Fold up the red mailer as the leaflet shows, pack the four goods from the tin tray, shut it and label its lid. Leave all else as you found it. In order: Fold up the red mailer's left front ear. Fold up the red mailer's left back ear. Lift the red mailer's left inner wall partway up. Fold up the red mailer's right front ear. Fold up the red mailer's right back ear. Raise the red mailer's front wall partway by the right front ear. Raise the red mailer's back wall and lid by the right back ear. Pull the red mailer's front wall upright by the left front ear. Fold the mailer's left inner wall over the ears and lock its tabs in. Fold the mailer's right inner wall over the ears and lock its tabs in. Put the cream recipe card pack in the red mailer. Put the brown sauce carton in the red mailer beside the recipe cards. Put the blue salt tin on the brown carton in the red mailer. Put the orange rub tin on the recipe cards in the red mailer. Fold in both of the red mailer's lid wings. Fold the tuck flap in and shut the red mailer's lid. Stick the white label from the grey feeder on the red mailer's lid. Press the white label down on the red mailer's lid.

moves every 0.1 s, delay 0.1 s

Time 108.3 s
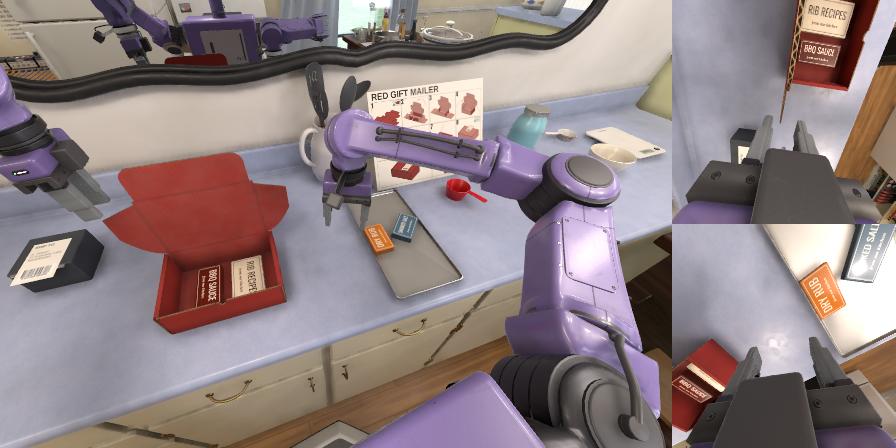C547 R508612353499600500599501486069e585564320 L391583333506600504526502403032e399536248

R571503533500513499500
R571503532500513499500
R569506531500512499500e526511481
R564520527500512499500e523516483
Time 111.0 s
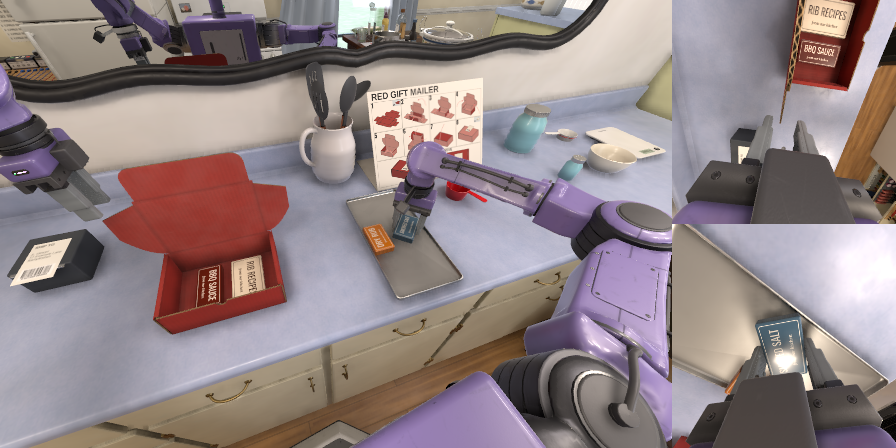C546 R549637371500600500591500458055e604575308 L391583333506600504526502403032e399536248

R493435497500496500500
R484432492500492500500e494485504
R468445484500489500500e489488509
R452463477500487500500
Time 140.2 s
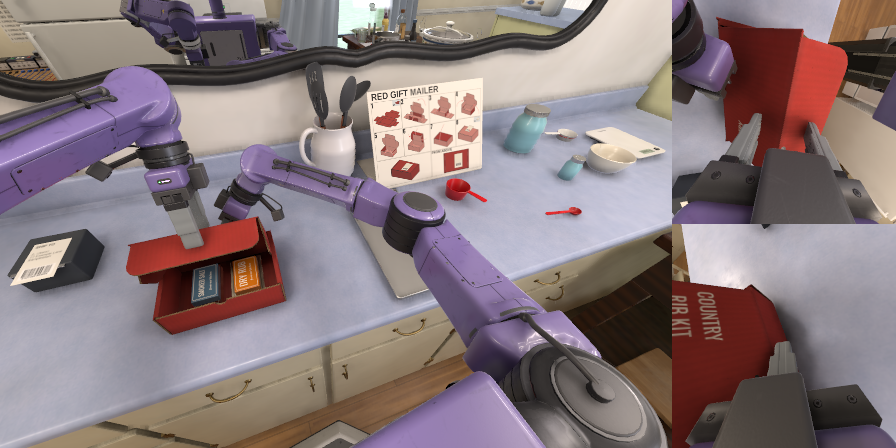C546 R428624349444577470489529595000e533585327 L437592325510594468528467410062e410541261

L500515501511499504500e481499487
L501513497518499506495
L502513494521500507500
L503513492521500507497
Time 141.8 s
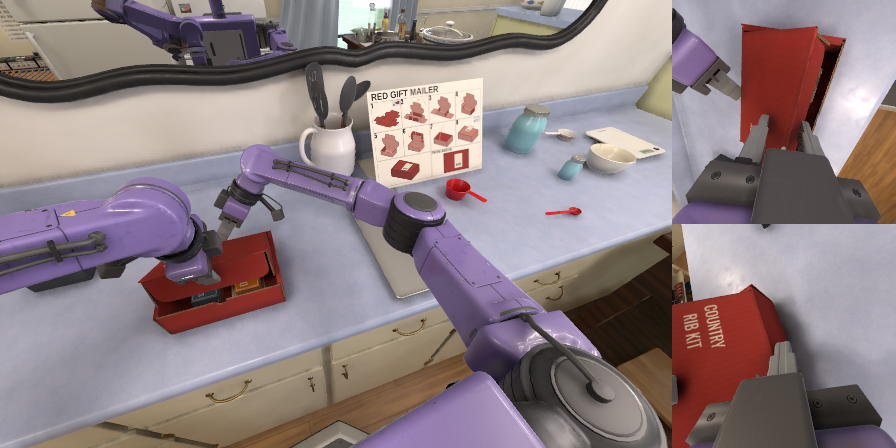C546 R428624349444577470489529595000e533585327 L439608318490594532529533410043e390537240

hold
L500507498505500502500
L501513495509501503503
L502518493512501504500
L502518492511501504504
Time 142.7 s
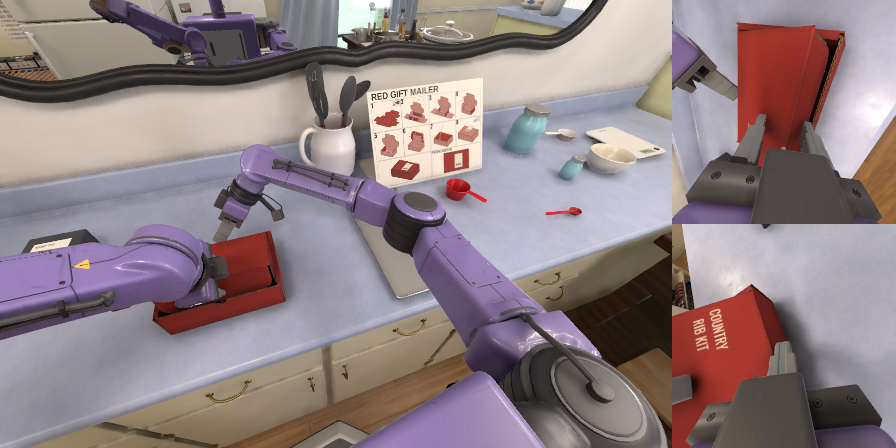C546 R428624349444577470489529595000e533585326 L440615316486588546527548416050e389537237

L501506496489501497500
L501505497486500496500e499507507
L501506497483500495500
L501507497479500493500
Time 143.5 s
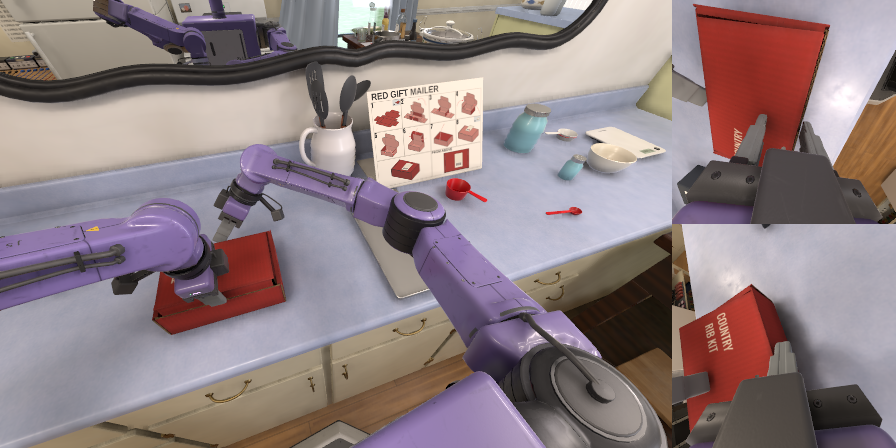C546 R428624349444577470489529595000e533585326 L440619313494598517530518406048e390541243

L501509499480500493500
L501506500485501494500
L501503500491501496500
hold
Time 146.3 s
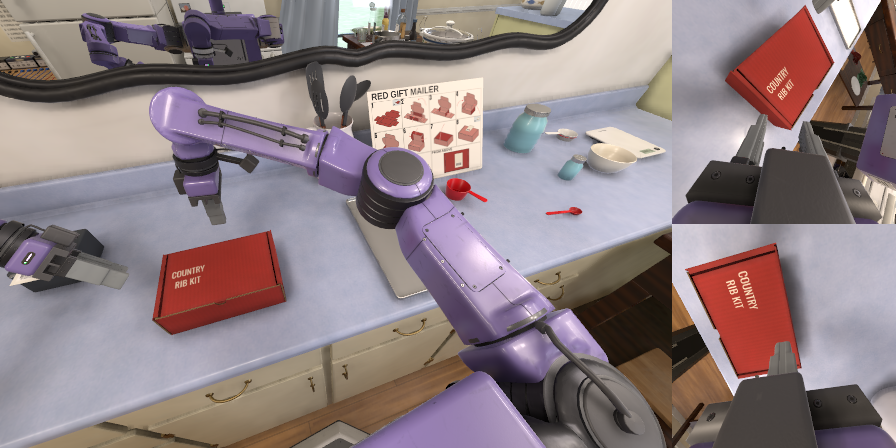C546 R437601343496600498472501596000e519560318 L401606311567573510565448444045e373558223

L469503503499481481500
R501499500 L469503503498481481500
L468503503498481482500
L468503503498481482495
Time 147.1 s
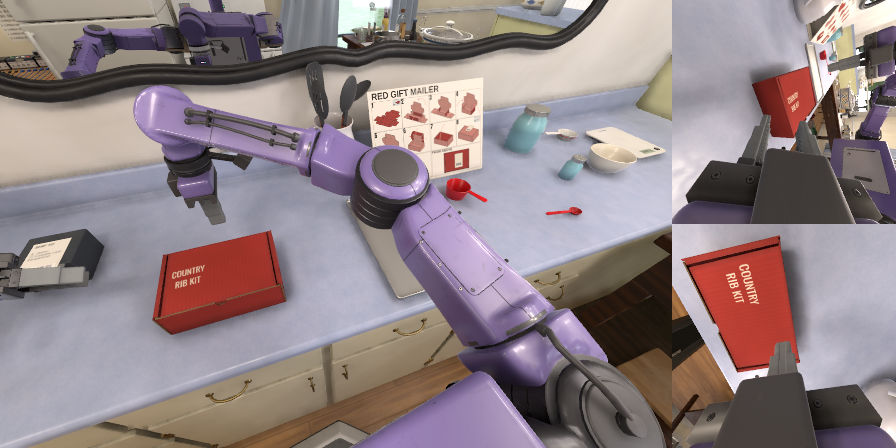C546 R438601342500600500470500595000e517558317 L381608313581543540556422472038e370568216

L468503503498481481500
L468503502499481481500
L468503502499481481500
L468504502498480482496
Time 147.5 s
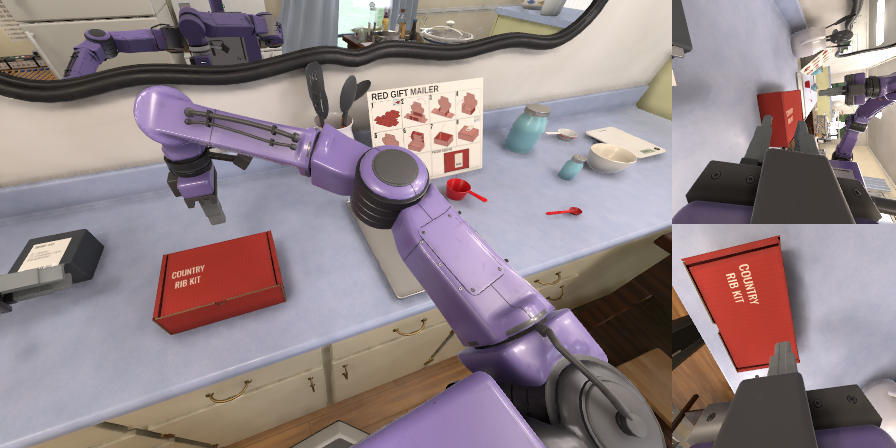C546 R438601342500600500470500595000e517558317 L371609314578528556543411484034e369572213

L468504503498480482500
L468503503498480482500
L468504503499481481500
L468506502499481481496
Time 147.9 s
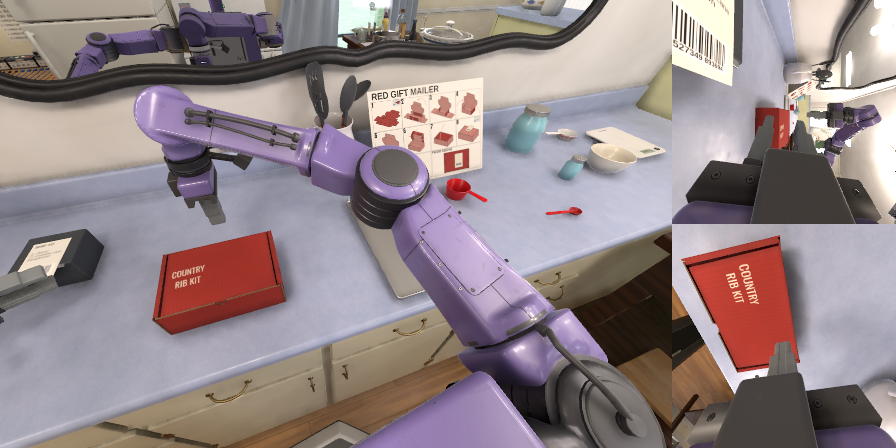C546 R438601342500600500470500595000e517558317 L361610315569514571527404494030e368575210

L469510502499481481500
L471515501498481482500
L470526499498484485500
L469535498499489490500
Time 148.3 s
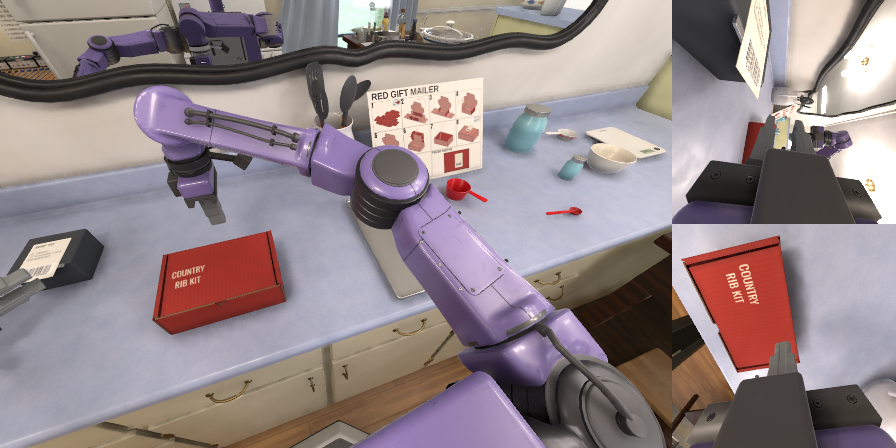C546 R438601342500600500470500595000e517558317 L352612316557504582510400498026e368579208

L476531497499494494500
L486520499
hold
hold
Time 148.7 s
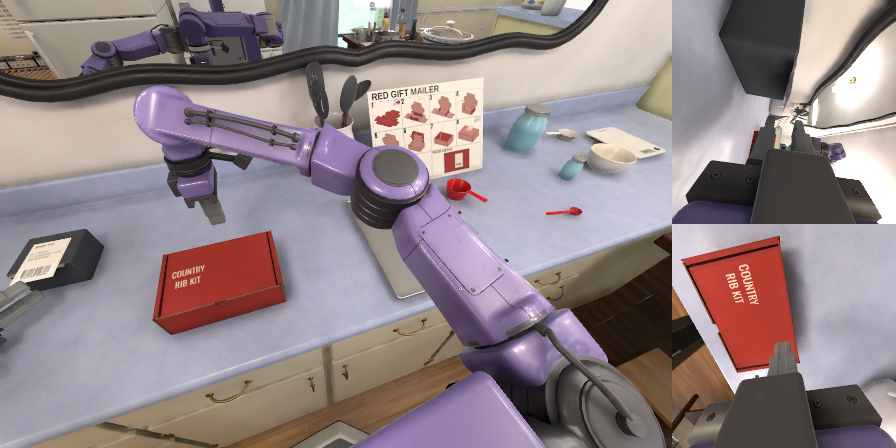C547 R438601342500600500470500595000e517558316 L344622315549500587500400500026e369583212

hold
L500500500
hold
hold
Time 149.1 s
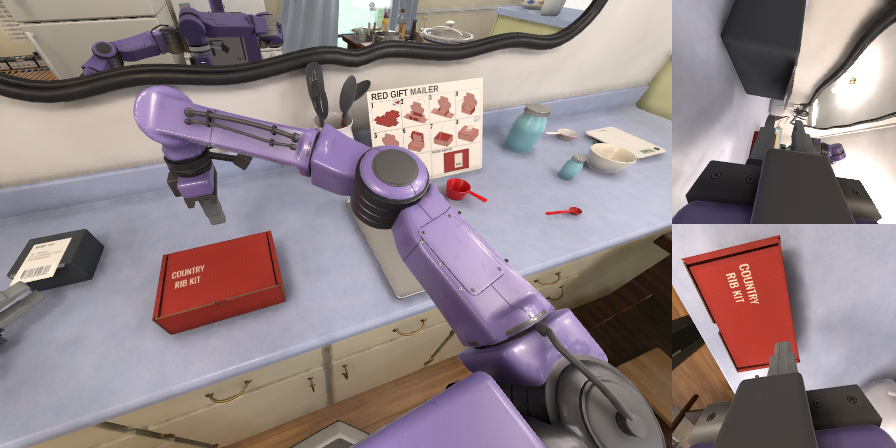C546 R438601342500600500470500595000e517558317 L344622315548500588500400500026e369584213

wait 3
L501499500
hold
L501499499
hold
hold
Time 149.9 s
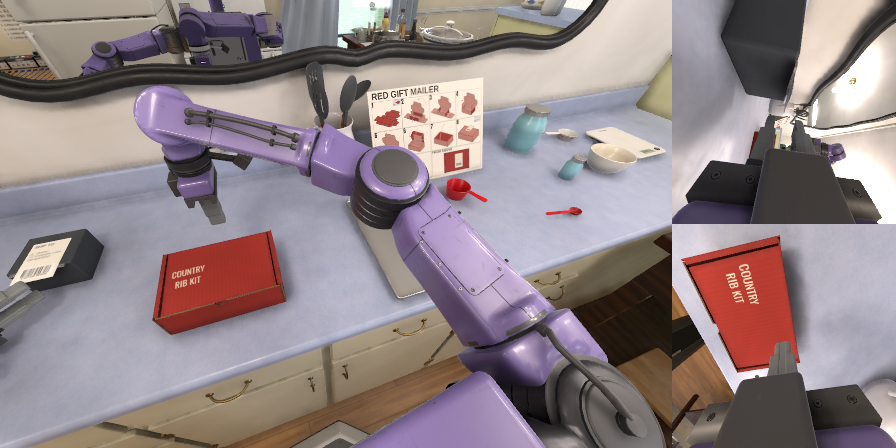C546 R438601342500600500470500595000e517558316 L344622315548500587500400500026e369584212

hold
hold
L496500514500499500500
L493500526
L492500530
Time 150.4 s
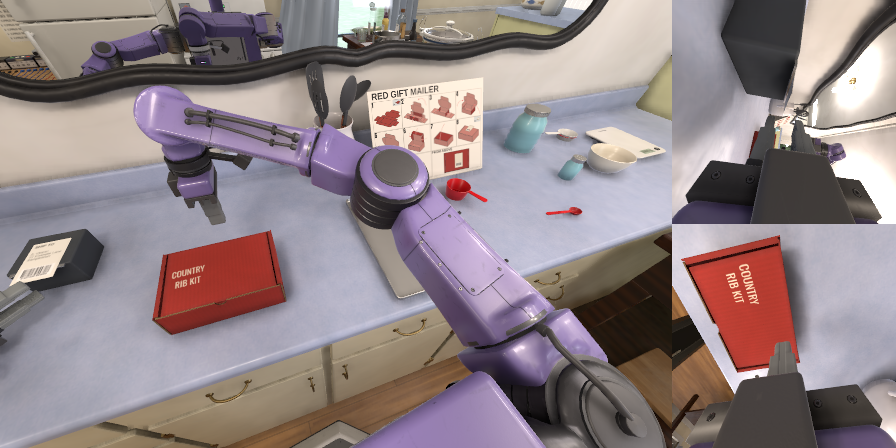C546 R438601342500600500470500595000e517558317 L344622315548500588500400500026e369584213

L494500523
L497500513
hold
hold
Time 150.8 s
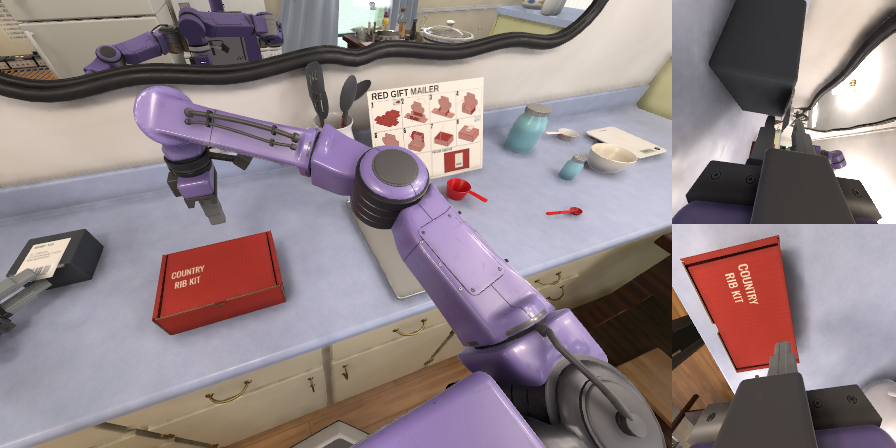C547 R438601342500600500470500595000e517558316 L342622323548500588500400500026e370586221

L500500500500499500474
L500500500
hold
hold
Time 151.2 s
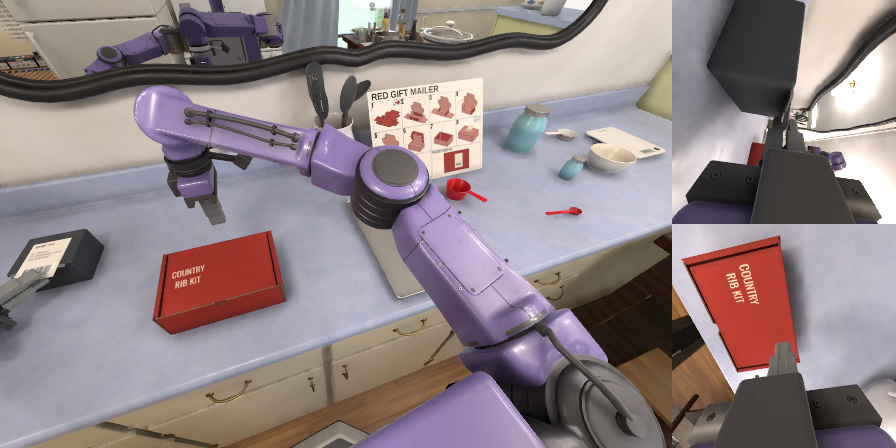C546 R438601342500600500470500595000e517558317 L342622324547500588500400500004e370586222

hold
hold
L501495499
L502488497
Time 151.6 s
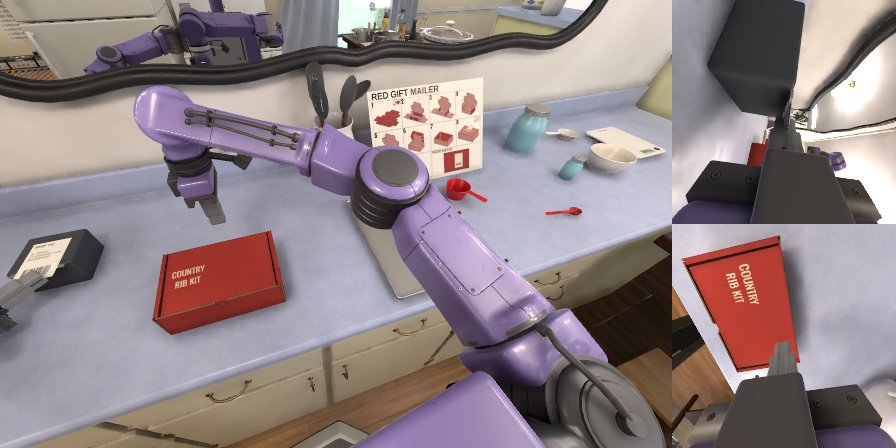C546 R438601342500600500470500595000e517558317 L342622323547500588500400500004e370586222

L506471494
L515456492501501500500e494477464
Re500503501 L533457493e495478455
L551467496
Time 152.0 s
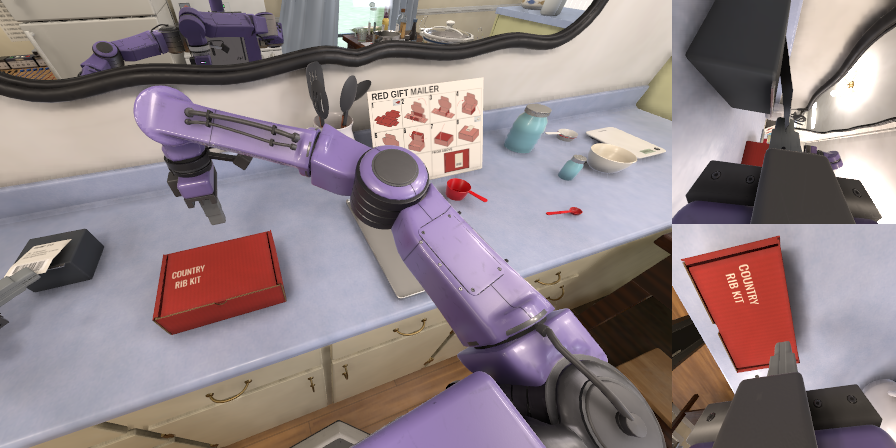C547 R438601342500600500470500595000e517558316 L343615322547500588500400500000e369582216

L564480500
L570487502499500500500
L572491503495500499500
L573491503491501497500
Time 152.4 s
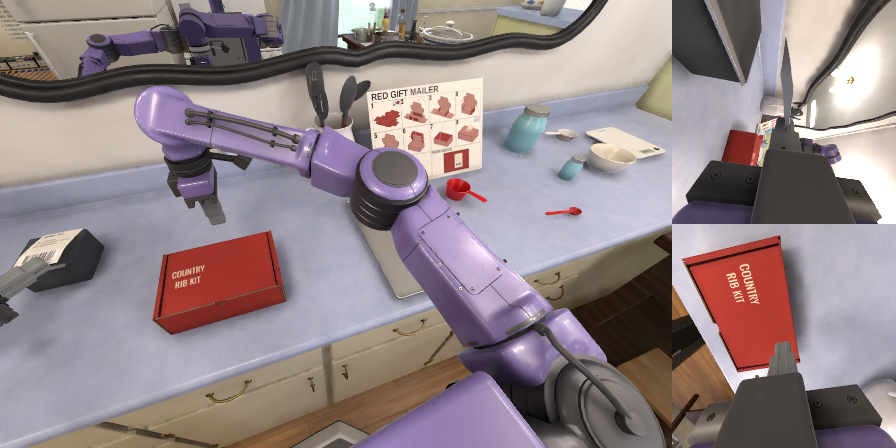C546 R438601342500600500470500595000e517559317 L360607322547500588500400500000e368577202

L573491503487501496500
L572491503486501495500
L571491504485501495500
L571491504485501496500
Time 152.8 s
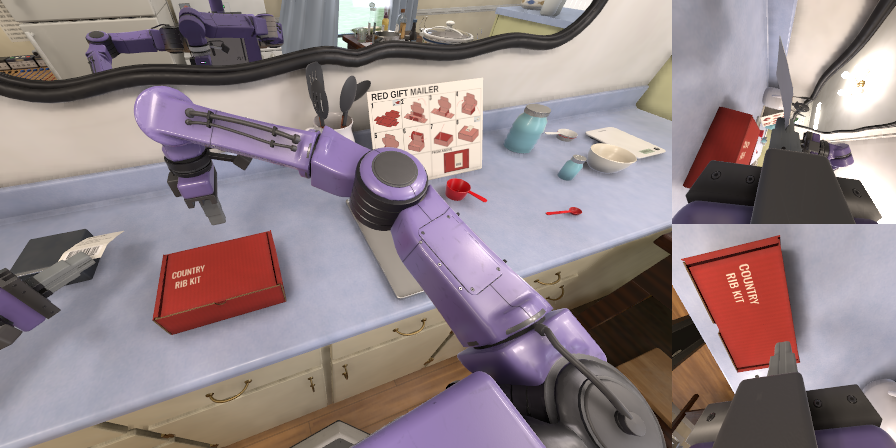C546 R438601343500600500470500595000e517559317 L382604323547508588496401511000e369576195

L572491504485501496500
L572491503485500496500
L572491503485500495500
L572490503485500495500
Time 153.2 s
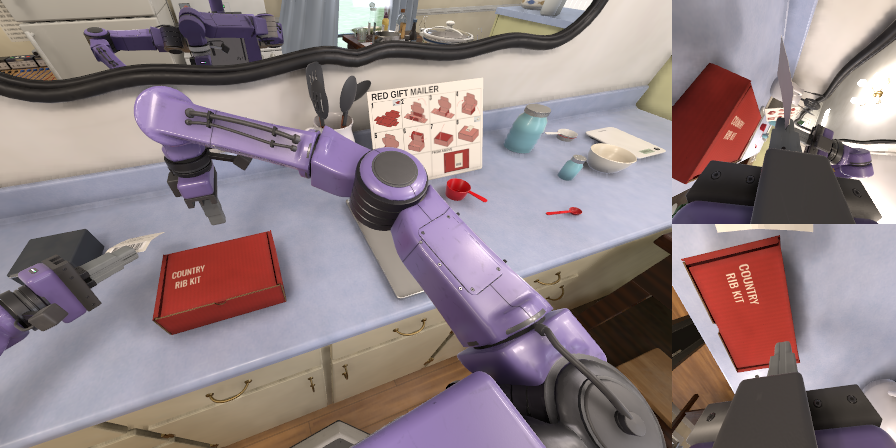C546 R438601342500600500470500595000e517559317 L405601324549520585492404527000e369571196

L571491503485500495500
L571492503485500495500
L571492503484500495500
L568492503485500496500
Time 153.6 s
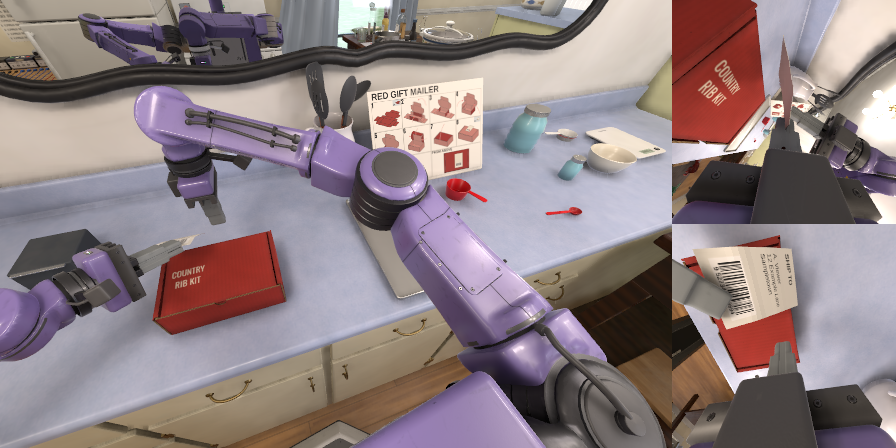C546 R438601342500600500470500595000e517559317 L427598325550531581486410542000e371558205

L550494502489501497500
hold
hold
L502500499
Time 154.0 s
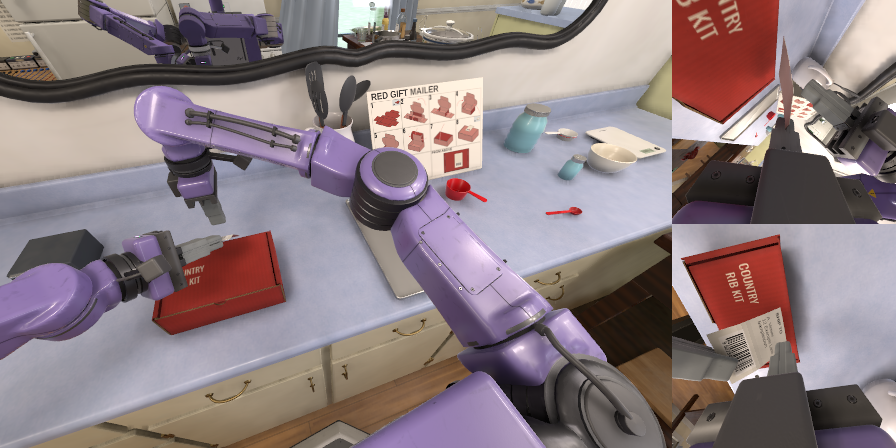C547 R437601342500600500470500595000e516559317 L444596326551540576483418554000e377544216

L500500499500500500500
hold
hold
hold
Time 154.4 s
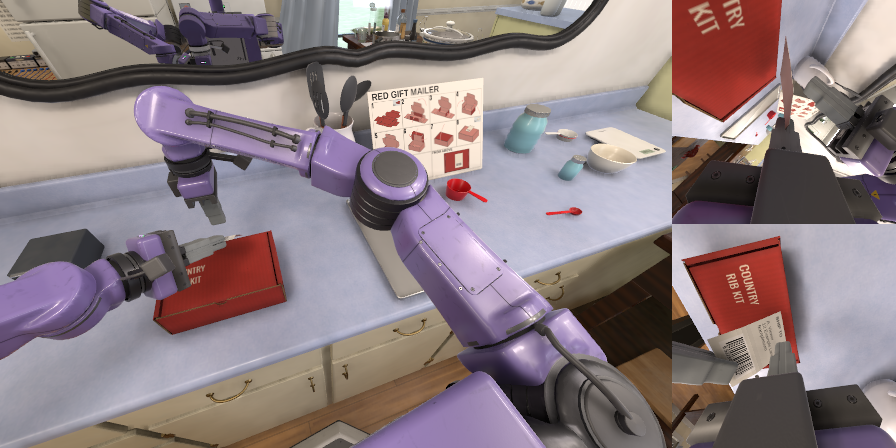C546 R438601343500600500470500595000e517559317 L445596326552540576483418555000e378543217

R500516498 L499509501
R500531496 L499518501
R501542495 L500523499
R501542495e508520509 L501521496
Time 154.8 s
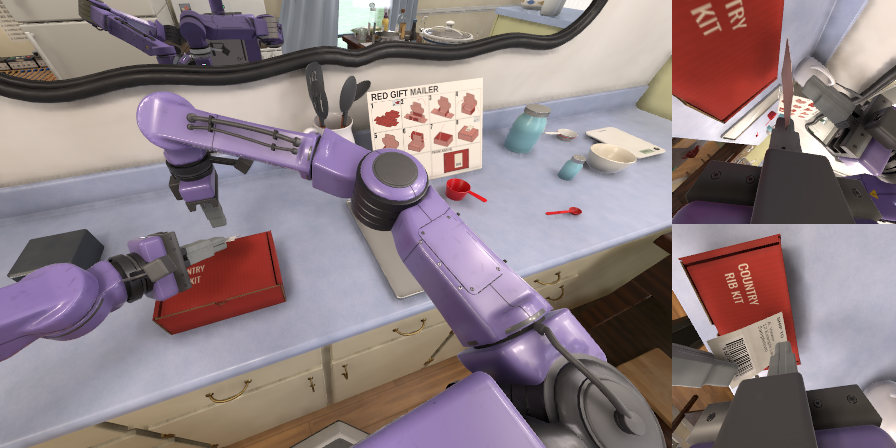C546 R438604342500600501470499595000e517560318 L445598326552540576483418555000e377545218

R502537495e507519508 L503517492
R502532494e505519507 L503514490
R501527494e504515505 L503509492
R501522496 L502505495500500500514
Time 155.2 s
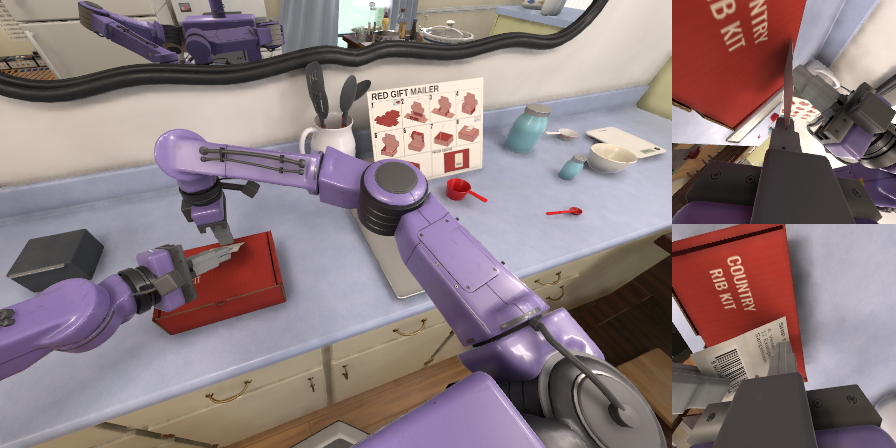C547 R438616340500600500470500595000e520566320 L446604324552540576483418555000e375550218

R501516498
hold
hold
L500500498
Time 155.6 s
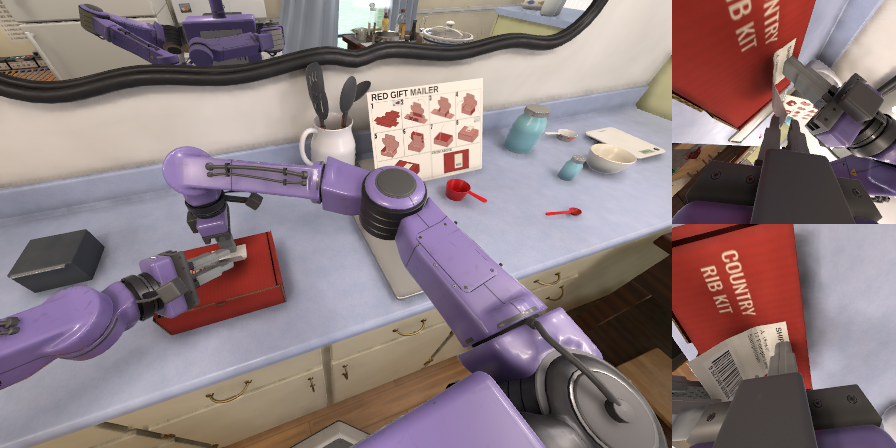C546 R438622340500600501470499595000e520569321 L446606323552540576483418555014e374551218

L500497489
R500503499 L499493477
R501497497 L488488464
R503491492 L476485459
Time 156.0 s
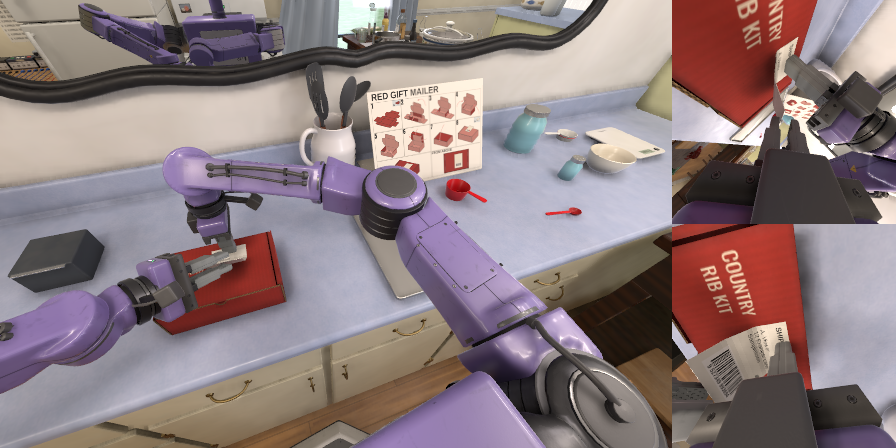C546 R438622340500600501470499595000e520569321 L446605320552540576483418554014e374551215

R506490482 L463478468
R508492474 L457471480500500499516e512486448
R507499477 L461471492e507499462
R505506486 L468476498500501500500e497521471
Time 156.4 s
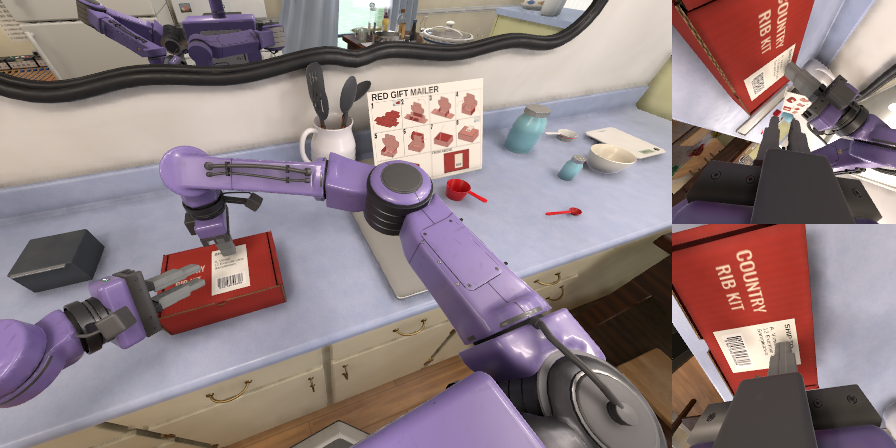C546 R440620336500600501469499595000e523567322 L437599310552539576483418554030e376547197

R502509495 L474482501499500500500e490538479
R500511499 L474486501e488544483
R500508499 L472485501499499501520e490542486
R501498497 L465478500e493541488
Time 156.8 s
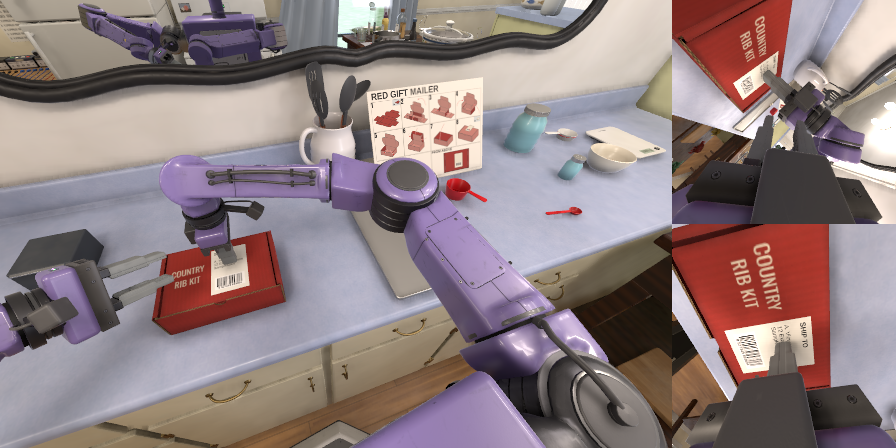C547 R441621332500600501470499595000e524567322 L428592309553539576483418554030e374555188

R503491492 L462474500e495537491
R506489483 L468478500e497528493
R507493477
R507505480
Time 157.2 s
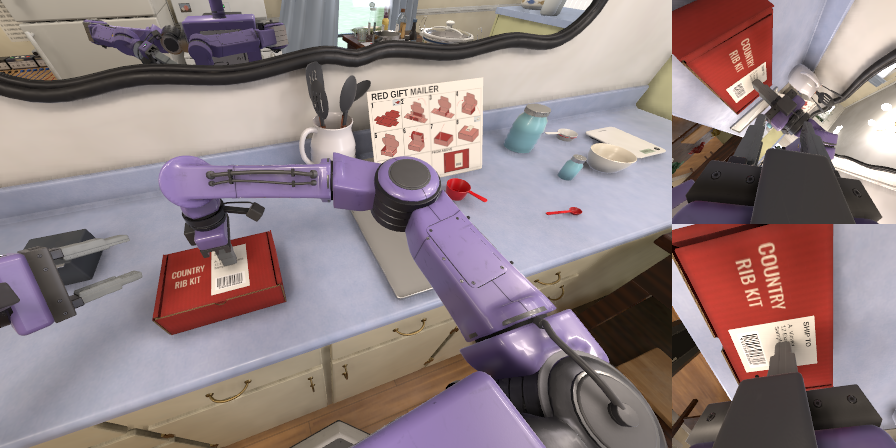C547 R441620330500600501470499595000e525566323 L417585309552540576484418554050e372567185

R505512487 L499498500
R503505493
R503494492
R505489483e506494501
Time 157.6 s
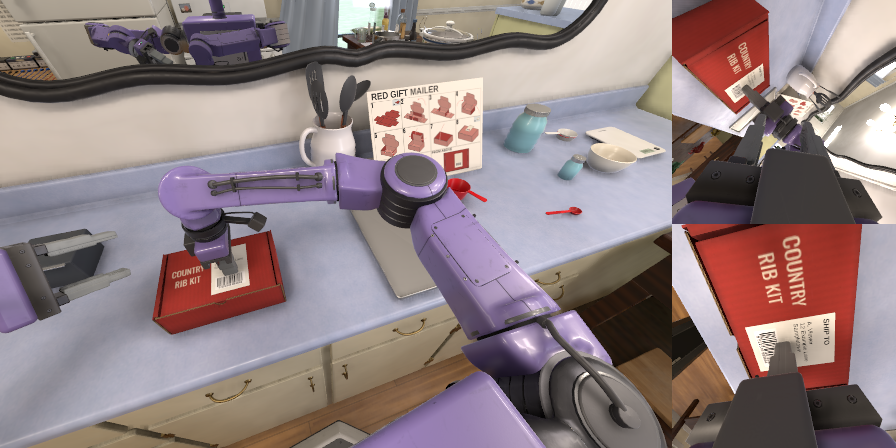C546 R443622325500600501470499595000e527565324 L415584309552540576484418555050e372568185

R508493476
R507505479
R504514488
R501515496
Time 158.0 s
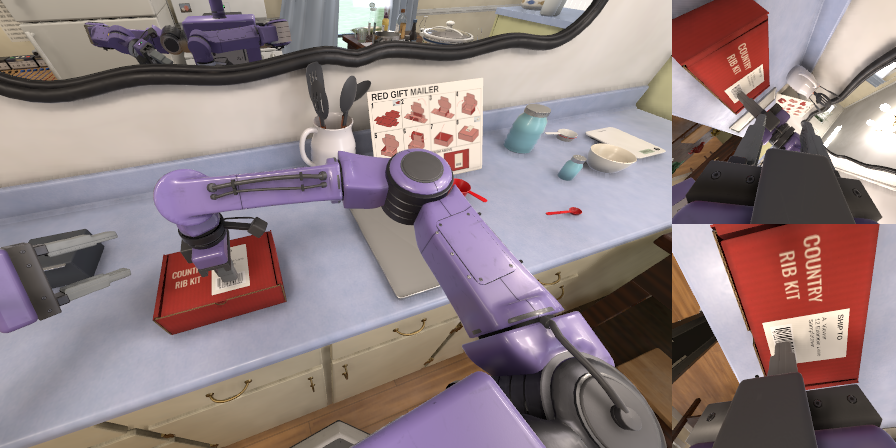C546 R445620319500600501469499595000e529563324 L415584309552540576484418554050e372568185

hold
R500504500
hold
hold
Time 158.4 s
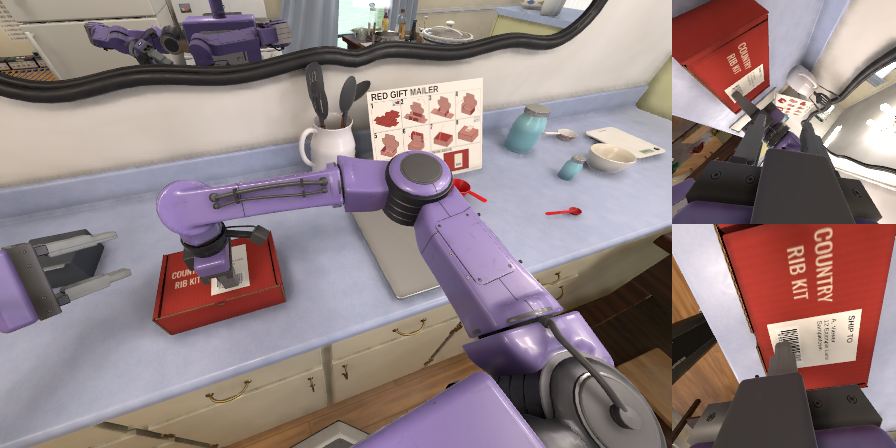C546 R445622318500600501470499595000e529564324 L415584309552540576484418554050e372568185

hold
hold
hold
L499501501
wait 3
R501501500500500500510
R503482501500500500506
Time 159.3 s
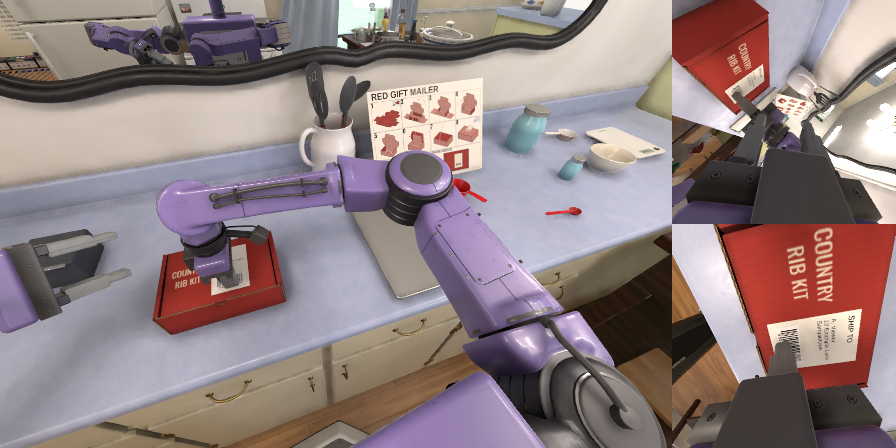C546 R445622318500600501470499595000e529564324 L415584309552540576484418554050e372568185

R508462504500500500530e507480498
R521447509e521473500 L500500501
R536446513500500500540e535475503
R549451517500500500529e547478505
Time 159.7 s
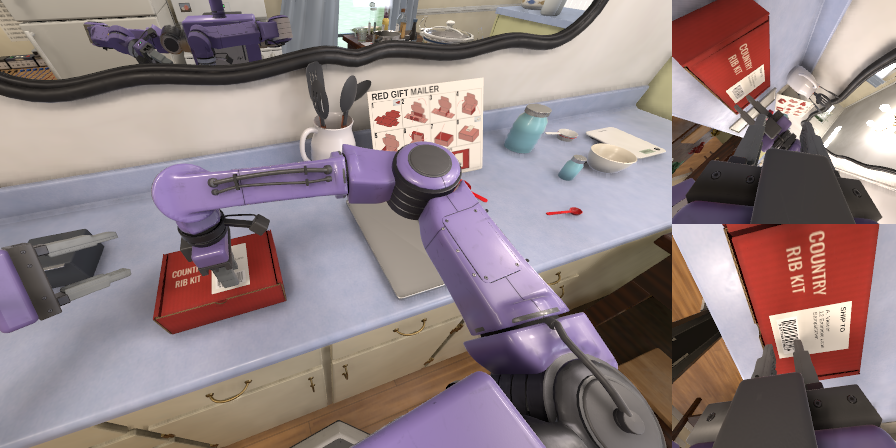C547 R446616318500600501470499595028e531560323 L415584309552540576483418555050e372568185

R552457519e550481503
R540470515
R523483509
hold
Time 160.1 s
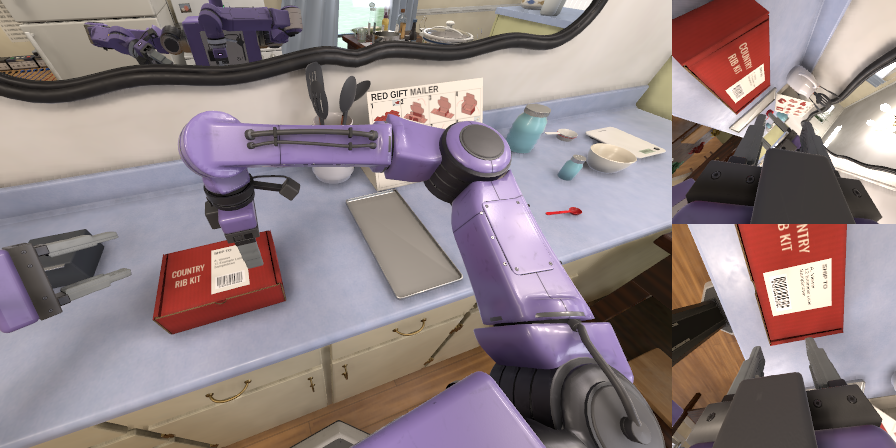C547 R461600324499600501470498595060e545553325 L415584309552540576484418555050e372568185

hold
hold
hold
hold
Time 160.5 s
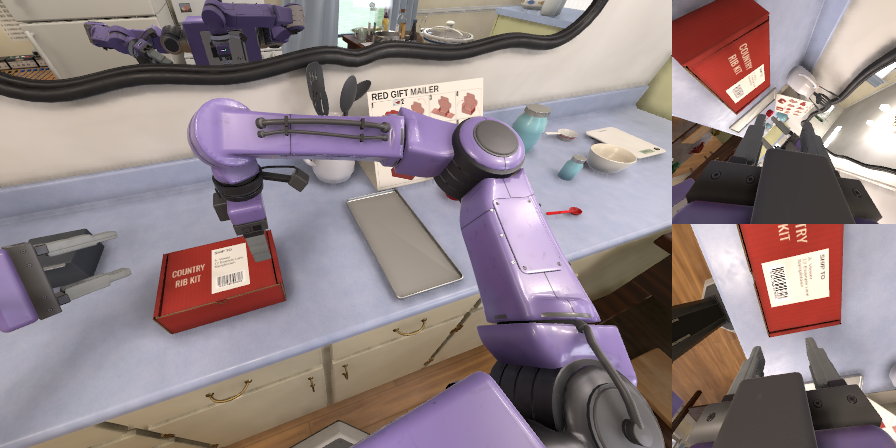C546 R464598325500600501470499595060e548552325 L415584309552540576483418554050e372568185

R501500500
R501500500
hold
hold
